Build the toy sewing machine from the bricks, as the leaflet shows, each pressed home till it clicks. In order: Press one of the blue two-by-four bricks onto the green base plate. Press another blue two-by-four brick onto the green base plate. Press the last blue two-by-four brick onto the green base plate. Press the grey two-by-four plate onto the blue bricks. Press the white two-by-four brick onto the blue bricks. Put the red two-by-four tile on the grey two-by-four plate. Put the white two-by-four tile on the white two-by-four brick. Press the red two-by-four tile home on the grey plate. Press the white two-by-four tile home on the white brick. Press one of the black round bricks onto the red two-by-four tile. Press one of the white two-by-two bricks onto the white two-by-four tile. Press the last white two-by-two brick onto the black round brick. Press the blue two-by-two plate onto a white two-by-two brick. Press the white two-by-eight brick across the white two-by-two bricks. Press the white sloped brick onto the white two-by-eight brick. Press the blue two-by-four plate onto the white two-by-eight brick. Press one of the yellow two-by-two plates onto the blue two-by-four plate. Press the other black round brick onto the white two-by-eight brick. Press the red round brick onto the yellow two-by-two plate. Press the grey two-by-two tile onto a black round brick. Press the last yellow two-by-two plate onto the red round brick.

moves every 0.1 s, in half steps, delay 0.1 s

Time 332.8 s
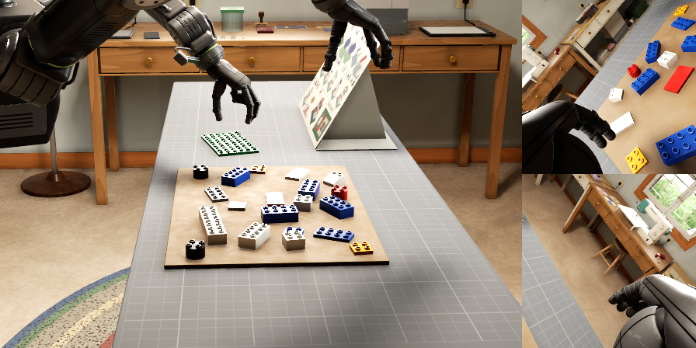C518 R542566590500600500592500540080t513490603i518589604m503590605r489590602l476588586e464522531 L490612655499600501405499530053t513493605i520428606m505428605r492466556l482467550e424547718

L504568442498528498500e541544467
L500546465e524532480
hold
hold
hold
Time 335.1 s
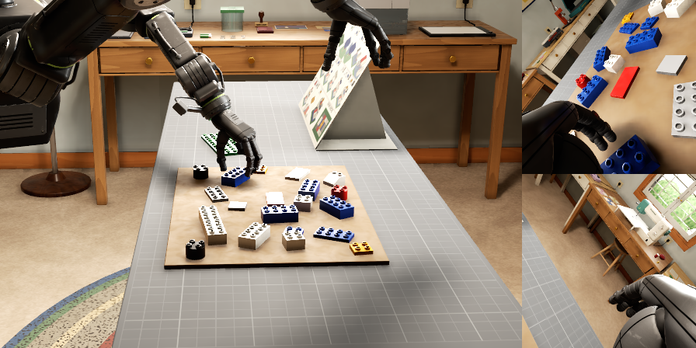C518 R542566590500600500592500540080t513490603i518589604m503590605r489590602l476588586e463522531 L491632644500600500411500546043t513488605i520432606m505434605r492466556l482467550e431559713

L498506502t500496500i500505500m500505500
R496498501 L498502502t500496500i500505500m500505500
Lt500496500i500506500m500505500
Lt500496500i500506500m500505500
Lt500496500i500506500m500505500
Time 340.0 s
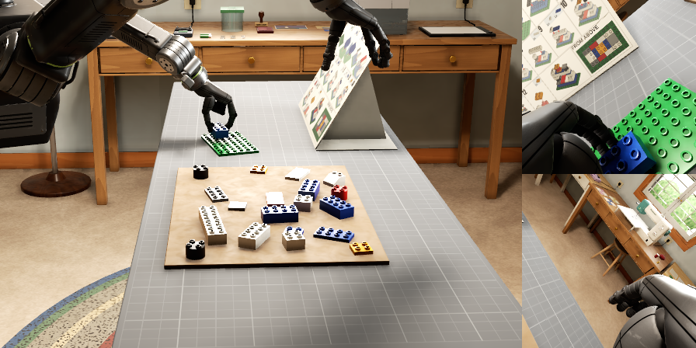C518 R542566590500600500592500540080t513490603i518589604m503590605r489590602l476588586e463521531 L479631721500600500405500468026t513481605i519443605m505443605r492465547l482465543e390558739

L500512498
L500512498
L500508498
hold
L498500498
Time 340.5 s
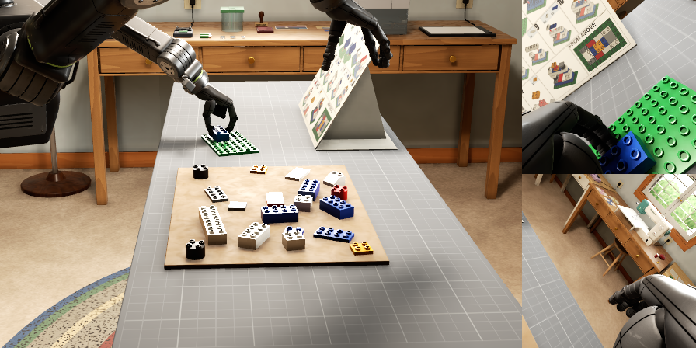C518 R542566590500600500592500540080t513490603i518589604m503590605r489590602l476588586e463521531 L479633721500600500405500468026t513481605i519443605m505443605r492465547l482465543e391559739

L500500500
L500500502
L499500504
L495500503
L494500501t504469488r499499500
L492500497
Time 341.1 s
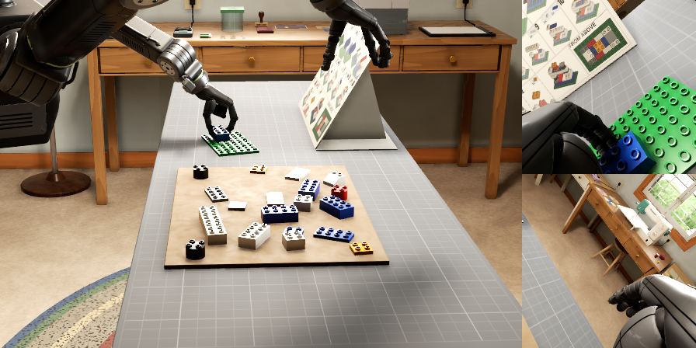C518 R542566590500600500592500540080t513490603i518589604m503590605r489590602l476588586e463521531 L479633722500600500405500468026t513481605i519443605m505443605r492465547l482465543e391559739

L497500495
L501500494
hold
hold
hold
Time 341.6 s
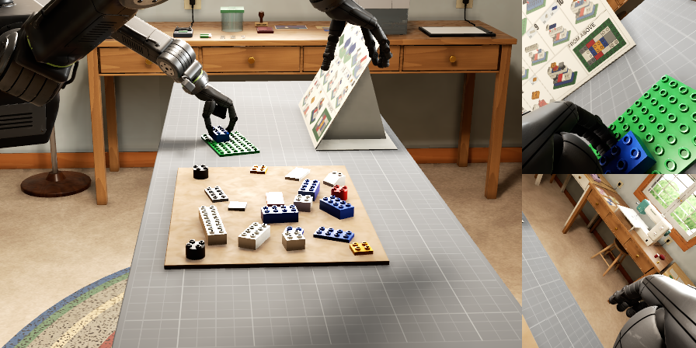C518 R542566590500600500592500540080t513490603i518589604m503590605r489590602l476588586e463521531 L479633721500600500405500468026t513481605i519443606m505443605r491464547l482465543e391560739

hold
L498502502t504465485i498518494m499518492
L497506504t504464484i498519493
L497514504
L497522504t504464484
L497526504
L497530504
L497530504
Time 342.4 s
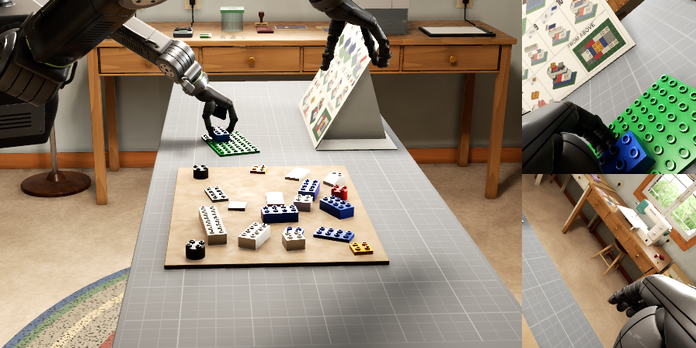C518 R541566590500600500592500540080t513490603i518589604m503590605r489590602l476588586e463521531 L479634721501600500405501468025t513481604i519443605m505444605r491464547l482465543e392561739

hold
hold
L495510503
L495498503t503465486i498517494m499516494
L495494503t503466487i498517495m499515494
L495488503t503467487i499516495m500515494
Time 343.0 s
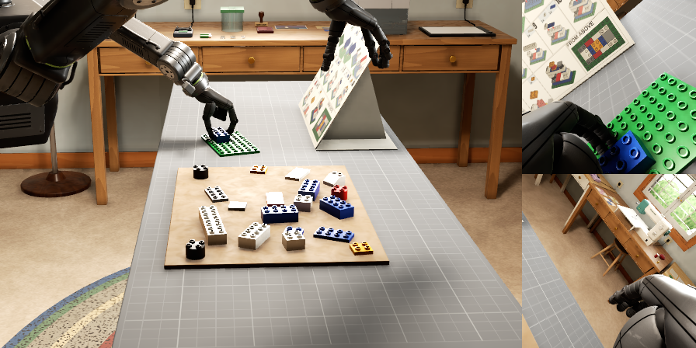C518 R542566590500600500592500540080t513490603i518589604m503590605r489590602l476588586e463522531 L479634721500600500405500468025t513482604i519444605m504444605r491464547l482465543e392561739

L496480501t503467488i499516495
L496472497t503468488e498482500
L499470494500506500500
L502472490500514500500
L507476483500526500500
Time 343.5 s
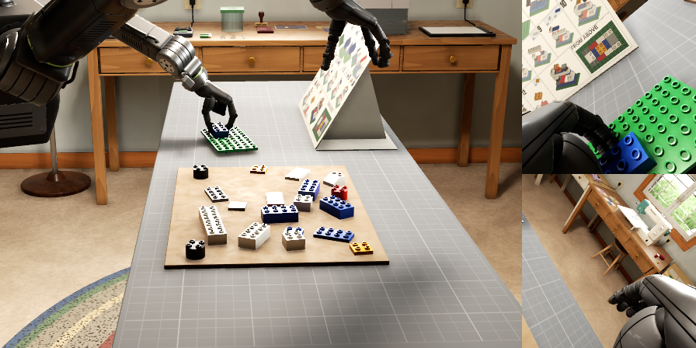C518 R542566590500600500592500540080t513490603i518589604m503590605r489590602l476588586e463521531 L479630721500600500405500470026t513482604i520444605m506444605r491464547l482465543e390558739

L509478475500538500500
L509480471500546500500
L510480469500548500500
L512482468498550500500
L512482468498550500500
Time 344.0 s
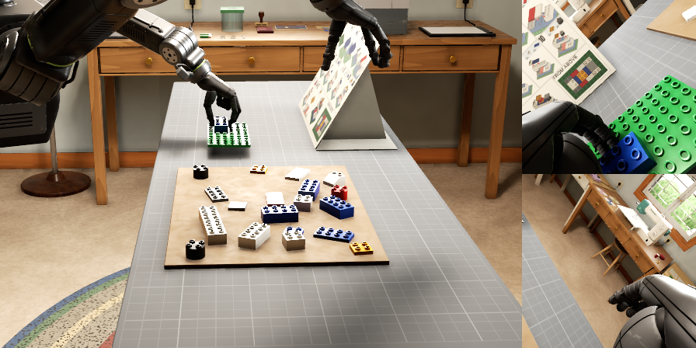C518 R542566590500600500592500540080t513490603i518589604m503590605r489590602l476588586e463521531 L481625716500600501400500499026t513482604i520444605m506444605r491464547l482465543e391555739

L512486468498550498500e522492492
L512486468500550498500t504469489e522496492
L512488468500550498500e521510494
L512488466500550500500e523520494
L510488467500550500500e528524493
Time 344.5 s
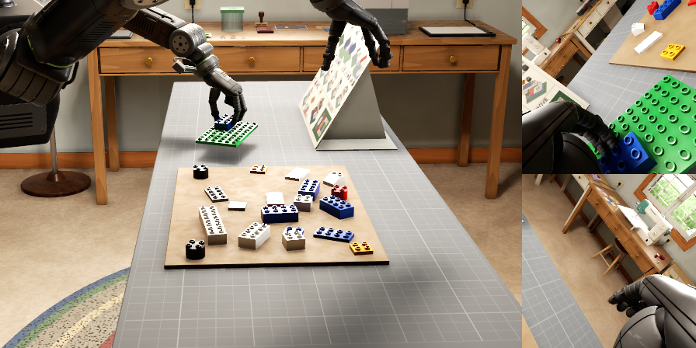C518 R542566590500600500592500540080t513490603i518589604m503590605r489590602l476588586e463521531 L484622709500600500407500536026t514482604i520444605m506444605r491464547l482465543e396555737

L510490467500550500500e530526491
L510490467500552500500e530524489
L510492467500552500500e535522486
L510492467498552500500
L512492468498550500500
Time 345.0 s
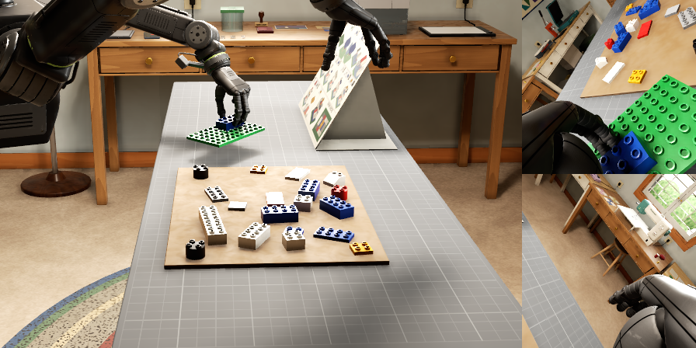C518 R542566590500600500592500540080t513490603i518589604m503590605r489590602l476588586e463522531 L487621702500600500427499568026t514482604i520444605m506444605r491464547l482465543e402560735

L512494468498550498500
L512496468500550498500
L510500467500550498500
L510504467500550500500
L510508467500550500500e553514463
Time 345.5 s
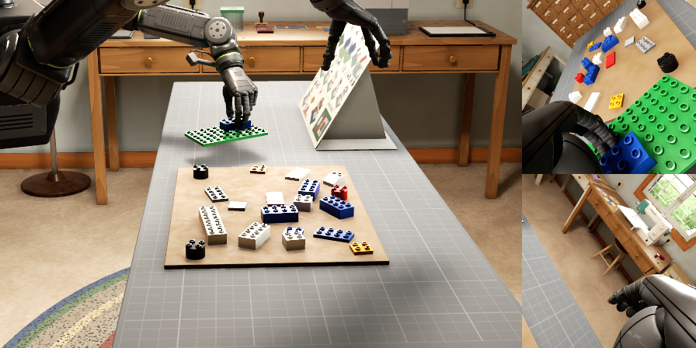C518 R542566590500600500592500540080t513490603i518589604m503590605r489590602l476588586e463522531 L490620694500600500458500591026t514482604i520444605m506444605r491464547l482465543e412565730

L512510468500548500500
L510522469500546500500
L509536475500540500500
L505546485502526500500
L501548492
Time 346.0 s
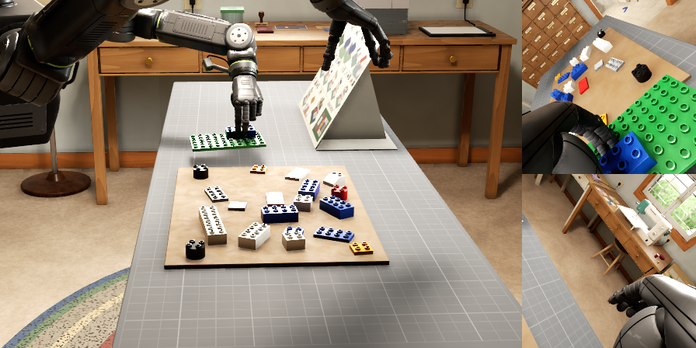C518 R542566590500600500592500540080t513490603i518589604m503590605r489590602l476588586e463521531 L493625688500600499491501600026t514482604i520444605m506444605r491464547l482465543e422569722

L496534497
L496516499
L496504501
hold
hold
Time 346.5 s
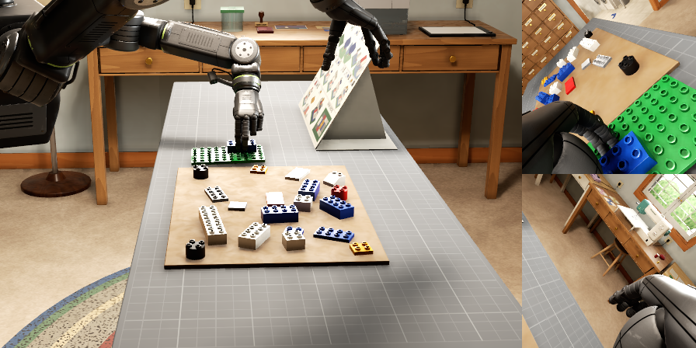C518 R542566590500600500592500540080t513490603i518589604m503590605r489590602l476588586e463521531 L493631688500600500494500600026t514482604i520444605m506444605r491464547l482465543e423572721

hold
hold
hold
L498498502
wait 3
L496506499
L496512499
L498516502
L498514502
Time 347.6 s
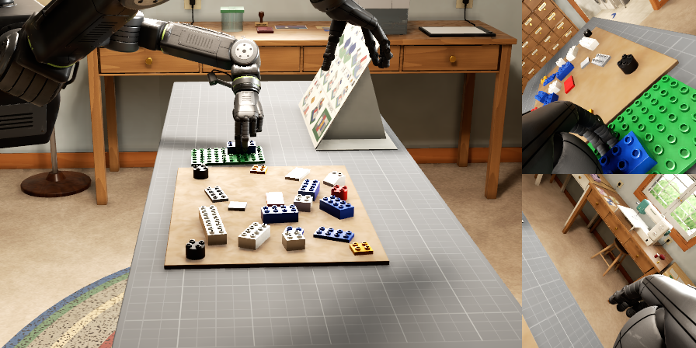C518 R542566590500600500592500540080t513490603i518589604m503590605r489590602l476588586e463521531 L493632688500600500494500600026t514482604i520444605m506444605r491464547l482465543e423573721

hold
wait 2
L498502500t503476493i498512497m499511496
Lt501492499i499504499m499504499
L498500500t500501500i500499500m500499500
L498498500t500501500
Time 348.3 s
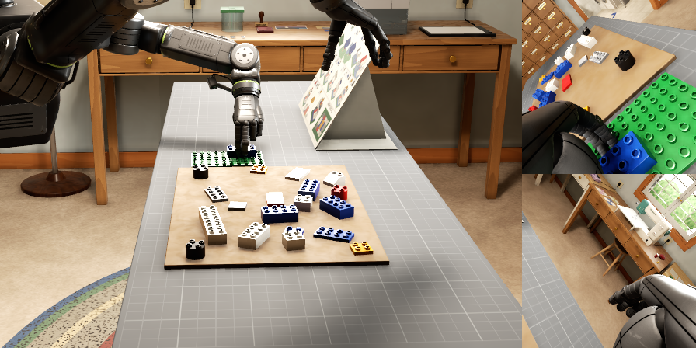C518 R542566590500600500592500540080t513490603i518589604m503590605r489590602l476588586e463521531 L493634688500600500494500600027t514483605i520444605m506444605r491464547l482465543e423574720

L498496500t500501500i500498500m501498500
L498492500t500501500i500497500m500498500
L496482501t500504499i500494500m500494500r500501501l500500501e502486500
L496468501t499506499i500491500m499491500r500502503
L498440502t499504500i500493500r500501505l500502504
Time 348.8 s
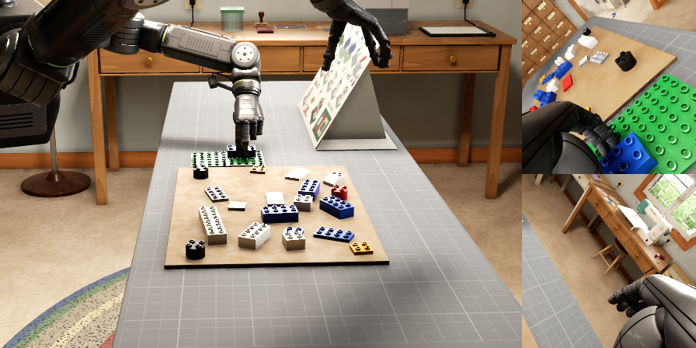C518 R542566590500600500592500540080t513490603i518589604m503590605r489590602l476588586e463521531 L493632688500600500494500600036t514487604i520438605m506439605r491465547l482465543e423572721

L498418500t499501500l500501503
L498426500r500500502l501502505
L496452499r500500502
L498478500l501501503
L498492500r500500502
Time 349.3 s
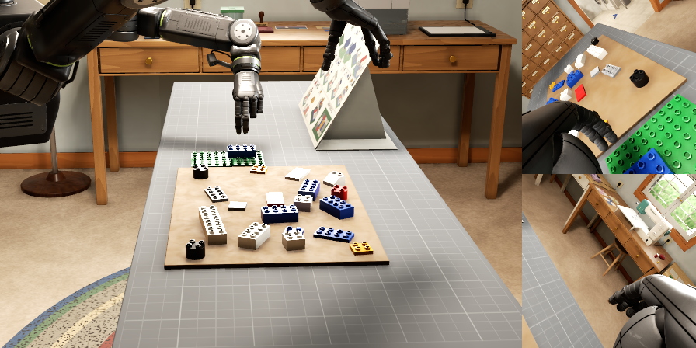C518 R542566590500600500592500540080t513490603i518589604m503590605r489590602l476588586e463521531 L493619688500600501494499600044t513489604i520433605m505433605r491466553l482467548e422566722

Lr500500502
hold
hold
Lr500500501 B499504498
B496516493
B492532486
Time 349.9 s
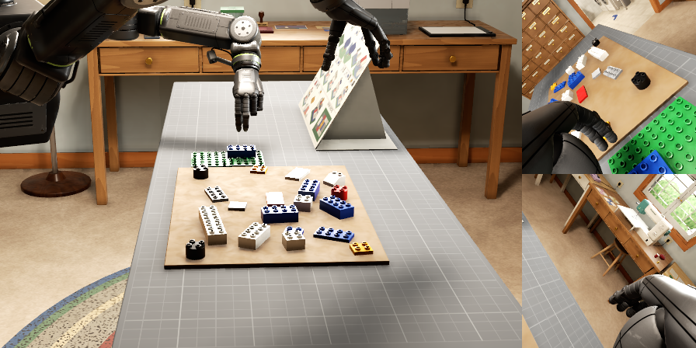C518 R541566590500600500592500540080t513490603i518589604m503590605r489590602l476588586e461521532 L493619688499600501494499600044t513489604i520433605m505433605r491466555l482468550e421566724

B488545479
L491498509498500498500 B486551477
B487550478
B489541481
B493527487
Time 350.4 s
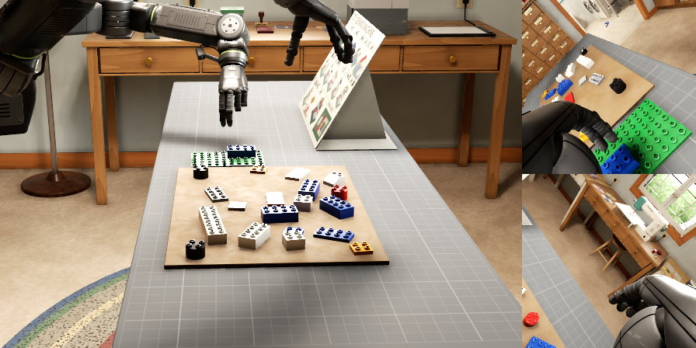C518 R523565599501600500594500533080t513490603i518589604m503590605r489590602l476588586e440521546 L482619699501600500501500600044t513489604i520433605m505433605r491466555l482468550e415566740

hold
hold
L501498494
hold
hold
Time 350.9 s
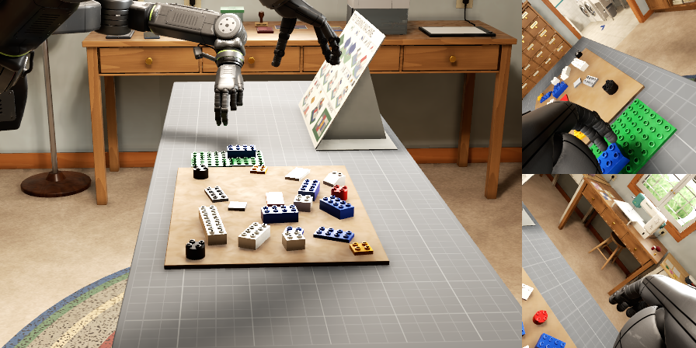C518 R522567598500600500595500531080t513490603i518589604m503590605r489590602l476588586e438521547 L482619700500600500503500600044t513489604i520433605m505433605r491466555l482468550e414566741

hold
hold
hold
hold
hold
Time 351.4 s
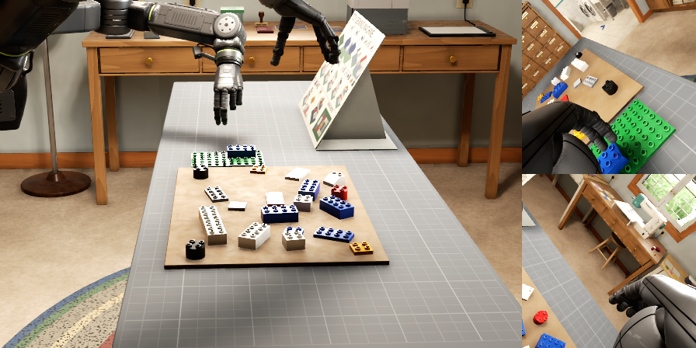C518 R521566599500600500595500531080t513490603i518589604m503590605r489590602l476588586e438521547 L482619701500600500503500600044t513489604i520433605m505433605r491466555l482468550e414566741

Ri501500500r500489501l500497502
Rm501500500r500467495l501480506
Ri502500500m502500500r501448474l505453495
Rr502455458l506448471
Rr502476459l504465461
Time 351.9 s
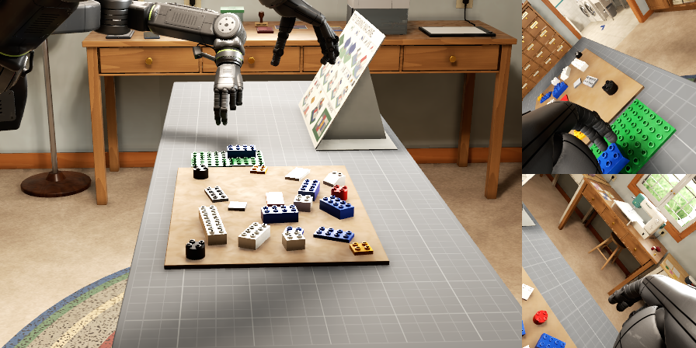C518 R521566599500600500595500531080t513490603i519589604m505590605r490547590l479554589e438521547 L482619701500600500503500600044t513489604i520433605m505433605r491466555l482468550e414566742

Rr500495476l501490468
Rr500500492l500500486
Rr500501497
R496498498r501500499l501500498
R497498486500504500500
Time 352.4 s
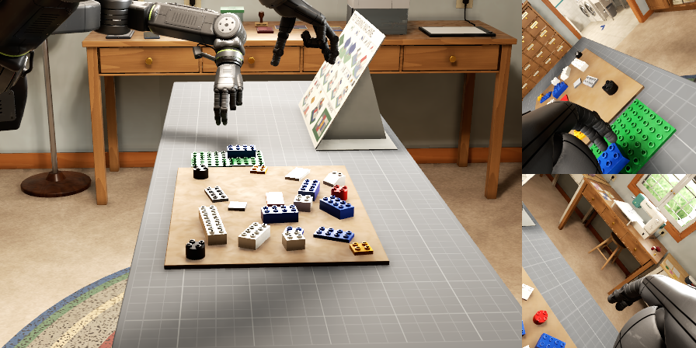C518 R521566599500600500595500531080t513489603i520589604m505590605r491534556l482532551e438521547 L482619701500600500503500600044t513489604i520433605m505433605r491466555l482468550e414566742

R495496463500510500500
R493496437500516498500e480500478
R490498411500522498500e469502467
R486502388502528500500e459506458
R479510370504534502500e452514450
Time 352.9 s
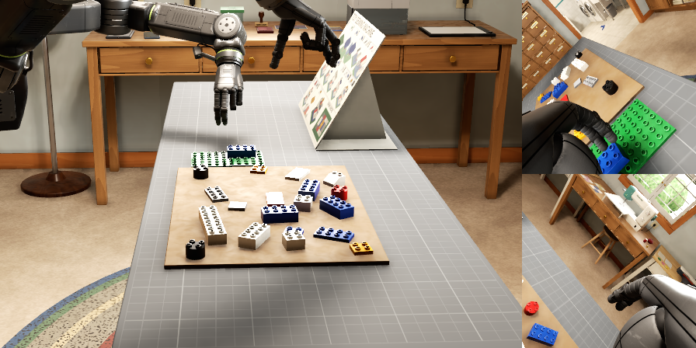C518 R521566587501600501598499522080t513489603i520589604m505590605r492534556l482532550e432522541 L482619701500600500503500600044t513489604i520433605m505433605r491466555l482468550e414566742

R470524359506538505500e447524443
R459540354507540507500e441534439
R450560359511542509500e441548437
R443580373515540513500e445562437
R441602398521538518500e453576442
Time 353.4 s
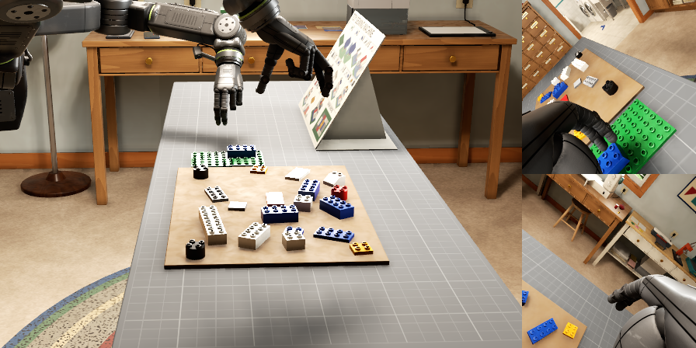C518 R515572560498600506600502496080t513489603i520589604m505590605r492534556l482532550e422528529 L482619700500600500503500600044t513489604i520433605m505433605r491466555l482468550e414566741

R442618431522532520500e462588449
R451620464521524516500e475592460
R462610493515512511500e485594469
R478596518511504509500e502592480
R490584545509496507500e517590489
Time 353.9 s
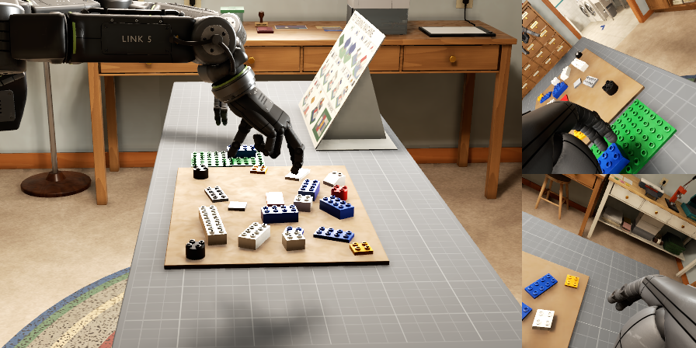C518 R504596545490597523596515476080t513489603i520589604m505590605r492534556l482532550e413546518 L482619700500600500503500600044t513489604i520433605m505433605r491466555l482468550e414566741

R502574568508490503500e534584499
R508560589504484500500
R515546602500480498500
R517530610496476496500
R519516610493476493500
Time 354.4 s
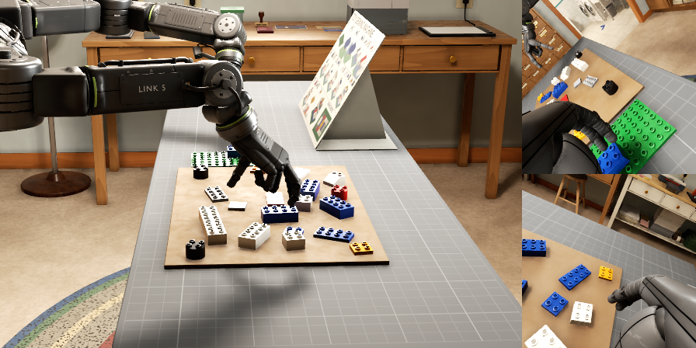C518 R505612562486595527597519486080t513489603i520589604m505590605r492534556l482532550e422565520 L482619700500600500503500600044t513489604i520433605m505433605r491466555l482468550e414566741

R517502606489474489500e563536534
R518492598485476487500e561506533
R516482588483476486500
R514476575483480486500e552478531
R511474561483482486500
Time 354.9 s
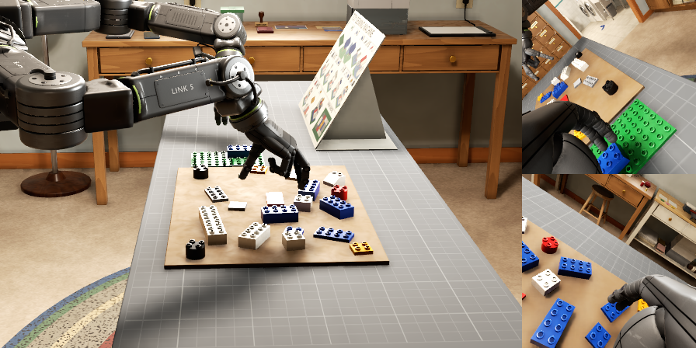C518 R509613583489598515599511503080t513489603i520589604m505590605r492534556l482532550e434569527 L482619701500600500503500600044t513489604i520433605m505433605r491466555l482468550e414566741

R510472549483484484500
R507474539485486487500
R506476529487490489500e522438520 Le502502498
R504480518489494491500e517434516
R503484510493496493500e511444511
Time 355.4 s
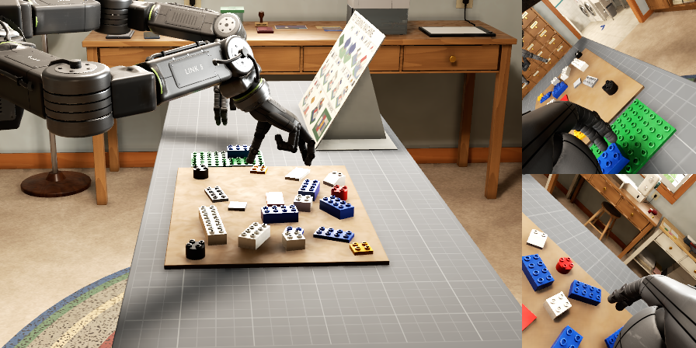C518 R512608593498600503599502513080t513489603i520589604m505590605r492534556l482532550e440561531 L482619700500600500503500600044t513489604i520433605m505433605r491466555l482468550e414566741

Re505478506
hold
hold
hold
hold
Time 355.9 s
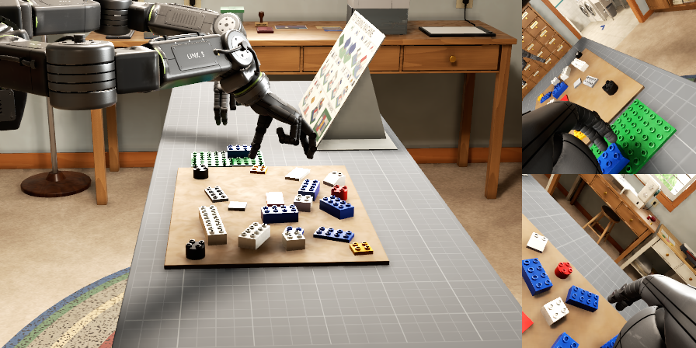C518 R512606593500600500599500514080t513489603i520589604m505590605r492534556l482532550e440558531 L482619701500600500503500600044t513489604i520433605m505433605r491466555l482468550e414567741

hold
hold
R498498500
R500498500
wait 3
R498514500t500501500i500499500m500499500 L491488509500492500500
R498534500 L484474519500482500500
R496562502 L473462536500464500500
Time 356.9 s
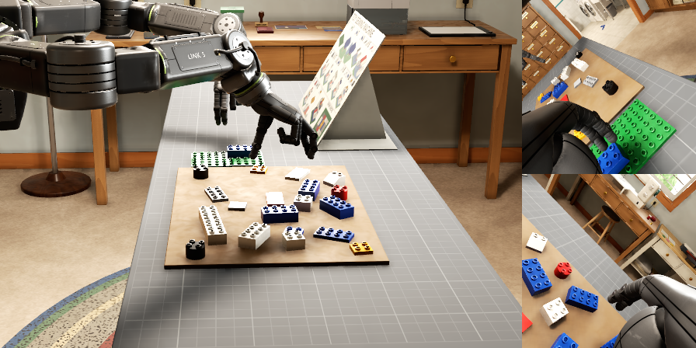C518 R513607593500600500599500514080t513490603i520589604m505590605r492534556l482532550e440559532 L482619701500600500502500600044t513489604i520433605m505433605r491466555l482468550e414566742

R496580502 L464454549500450500500e433468560
R496578502498502498500 L456450562500436500500e412462569
R498562502 L450450568498430500500e398460567
R498534502 L448450570498426500500
L448452572498424500500
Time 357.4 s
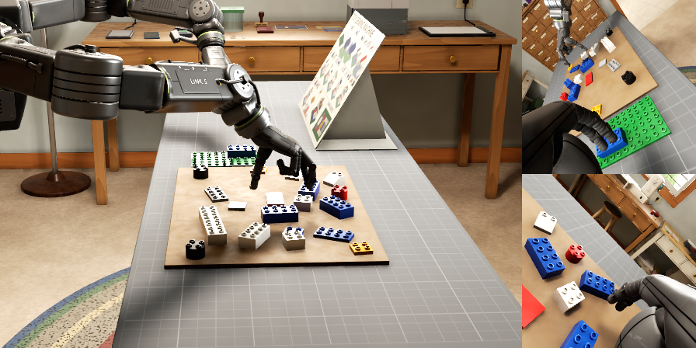C518 R513623593500600500599500513080t513490603i520588604m505589605r492534556l482532550e442563533 L473608713500600501460500591044t513489604i520433605m505433605r491466555l482468550e393558758

L448454572500424500500
L448456572500424500500
L448458570500424500500
R498500500 L448458570498424502500
L450460570498424502500
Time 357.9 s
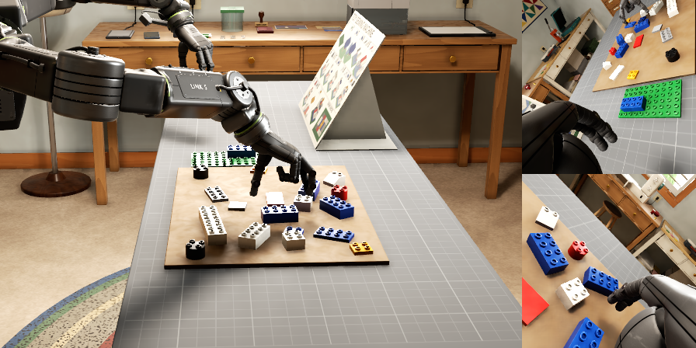C518 R513624593500600500599500513080t513490603i520588604m505589605r492534556l482532550e442563533 L462599728501600501416500555044t513489604i520433605m505433605r491466555l482468550e370554765

L450462570500424500500
L450464572500424500500
L450466570500424500500
L452472568500428500500
L457478560500436502500
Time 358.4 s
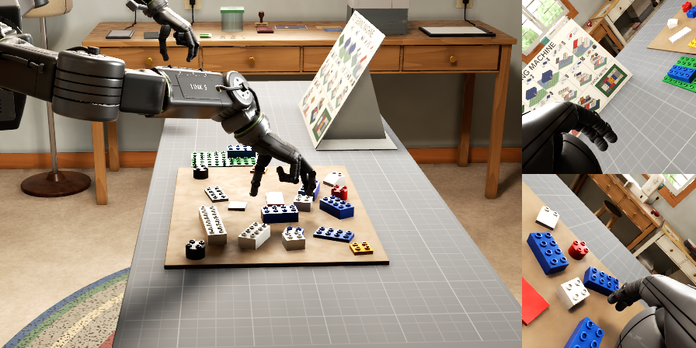C518 R512624594500600500599500513080t513490603i520588604m505589605r492534556l482532550e442563533 L451591744501600500400501500044t513489604i520433605m505433605r491466555l482468550e355556766

L464488547500448502500
L473498534500462502500
L484502519
hold
hold
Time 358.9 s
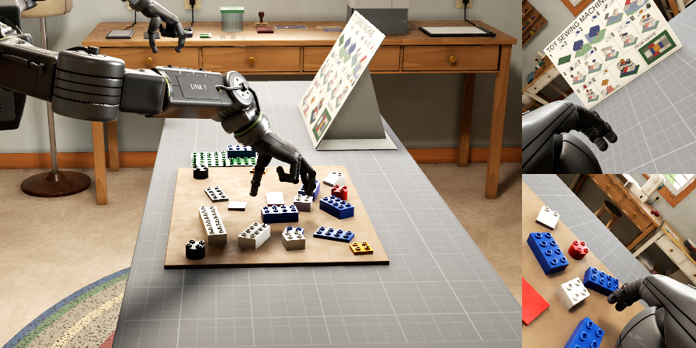C518 R513624594500600499599500513080t513490603i520588604m505589605r492534556l482532550e442563533 L445589753500600499405500469044t513489604i520433605m505433605r491466555l482468550e350557766

hold
hold
hold
hold
hold
L498500498
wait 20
R496518498502498500500t500507501i500495501m500497500
R496536496t500509501i500492501m500495500
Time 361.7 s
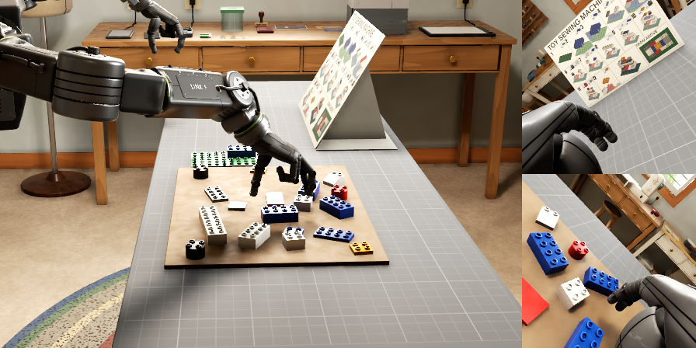C518 R513624594500600500599500513080t513491603i520588604m505589605r492534556l482532550e442563533 L445590752500600500405500469044t513489604i520433605m505433605r491466555l482468550e351557766

R496546496t500509501i500492501m500495500
R498540498t500507500i500494500m500495500
R498528500t500506500i500495500m500495500
R498518500t500506500i500495500m500495500 L498498500
Rt500507500i500495500m500495500
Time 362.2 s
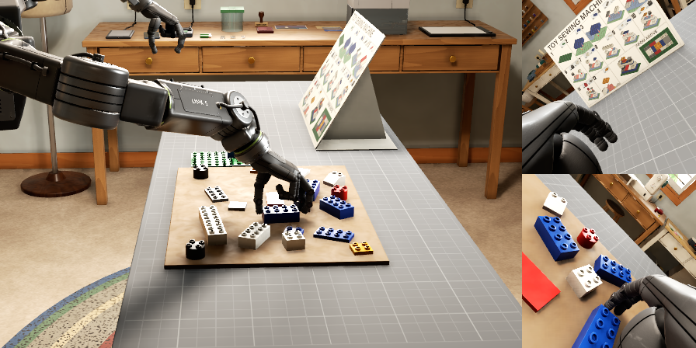C518 R512633593500600500599500514063t513503604i520577605m505580605r492534556l482532550e443566534 L445590752500600500405500469044t513489604i520433605m505433605r491466555l482468550e351557766

Rt500502500i500499500m500495500
Rm500495500
Rm500499500
Rt500513500i500493501m500496500r500500499
Rt501526498i499487500m500490499r500500497l500500498
Rt502534494i499483499m500485498
Ri499483499l501500498
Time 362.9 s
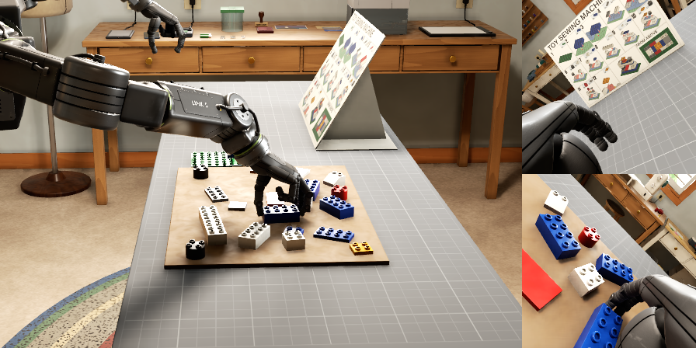C518 R512633593500600500599500514059t512505604i520576605m505577605r492534555l482532550e443566534 L445589753500600500405500469044t513489604i520433605m505433605r491466555l482468550e351557766

Ri499483499m500485498r500500498l501500498
Ri499482499r500500498
Rr500500498l500500498
hold
Rt503532494r500500498l500500498
R498500498
R500500498
Rr499501498l500501499
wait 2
R498488498
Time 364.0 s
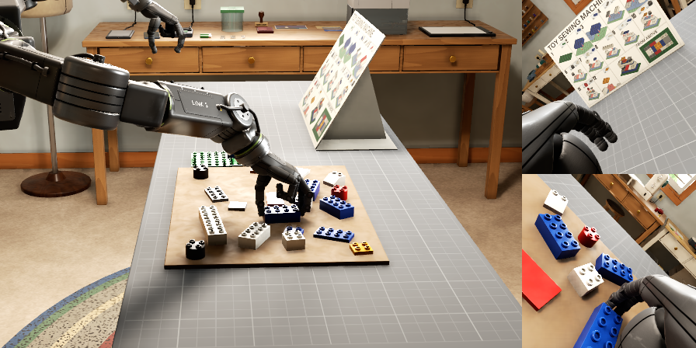C518 R512633593500600500599500514058t513506604i520576605m506576605r492534548l482533544e443566534 L445589753500600500405500469044t513489604i520433605m505433605r491466555l482468550e351557766

R498474500r500501499l500501499e500488498
R495454508e500482498
R492440523e504480504
R485442559500502500500e524480524
R477452598e546482548
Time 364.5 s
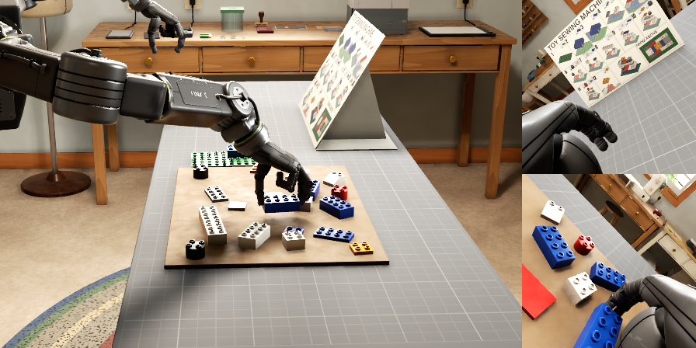C518 R512625595500600500599500514058t513506604i520576605m506576605r492535548l482534543e443563534 L445589752500600500405500469044t513489604i520433605m505433605r491466555l482468550e351557766

R473470626500504500500e562484570
R470482638500504500500e569488586 Le502490498
R470490640500504500500e570490600
R468494640500504500500
R468498640500504500500e560490618
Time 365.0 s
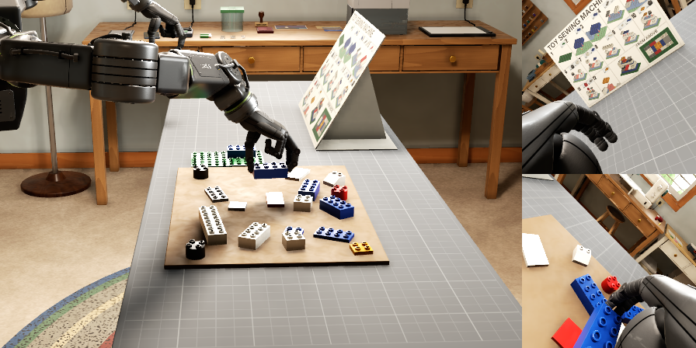C518 R507620620500600500599500511058t513506604i520576605m506576605r492535548l482535543e454560548 L445589753500600500405500469044t513489604i520433605m505433605r491466555l482468550e351556766

R468498640e553470633
R468500640500504500500e542450644
R468502638e529450651
R468506638500504500500e517464652 L498498498
R468508638502504498500e505478651
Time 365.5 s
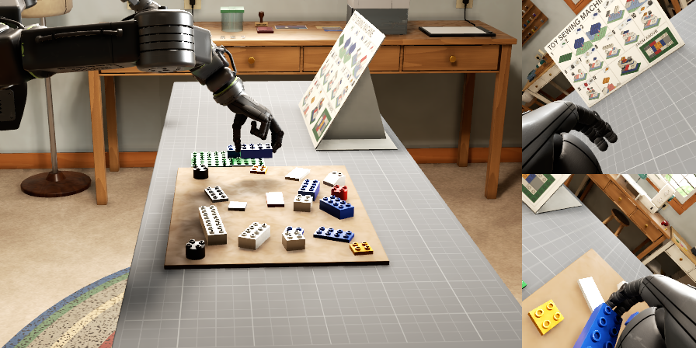C518 R499620654500600499600500508058t513506604i520576605m506576605r492535548l482535543e466552583 L445590753500600500405500469044t513489604i520433605m505433605r491466555l482468550e350556766

R469512630502504498500e496494640
R472518614e490510620
R481524583
R488528549
R494520520
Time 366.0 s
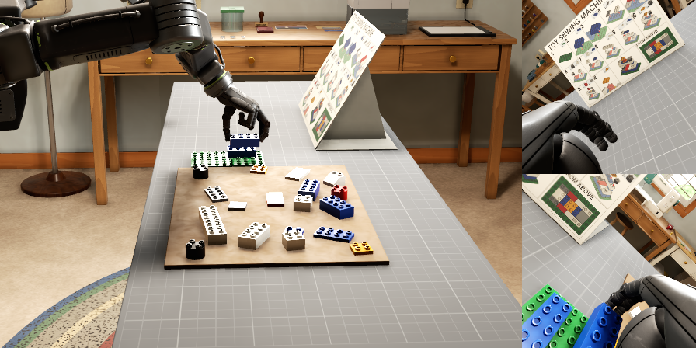C518 R494624679500600499600500506058t513506604i520576605m506576605r492535548l482535543e464553607 L445590753500600500405500469044t513489604i520433605m505433605r491466555l482468550e351556766

hold
R498502498
R498500498500502500500
hold
hold
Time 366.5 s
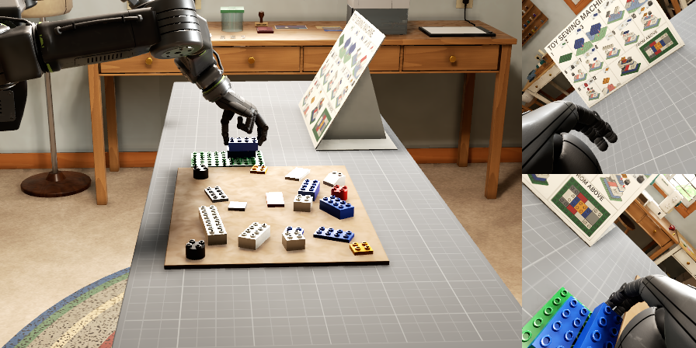C518 R493627680500600500600500505058t513506604i520576605m506576605r492535548l482535543e464554608 L445589753500600500405500469044t513489604i520433605m505433605r491466555l482468550e350556766

R498502496500498500500
R497510494500496500500
R495522494
R494532495
R496528500
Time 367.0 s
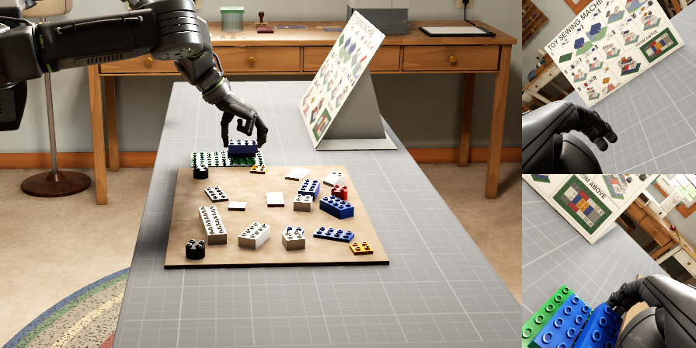C518 R493629680500600500600500507058t513506604i520576605m506576605r492535548l482535543e465556608 L445589753500600500405500469044t513489604i520433605m505433605r491466555l482468550e351556766

R496518502
R498508502
R500502500
R504500498
hold
